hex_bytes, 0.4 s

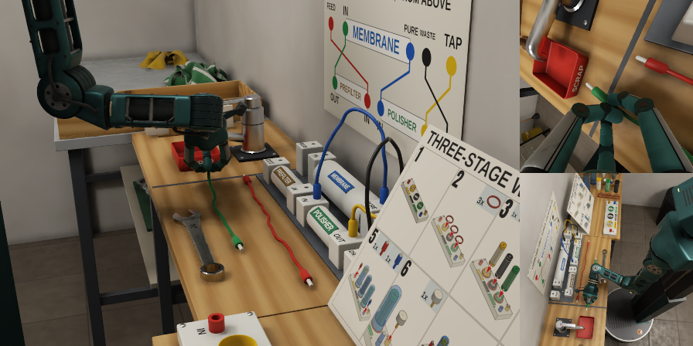R -128 496 1412, -4 86 50, 10 50 -86, 8, tips 0 17 130, 9 5 151, -8 4 151. Base. Camera 538, -1 34 94, 100 3 0

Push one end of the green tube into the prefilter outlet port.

8FE7326B677E91D758FFF800800800800800800800800800800800800
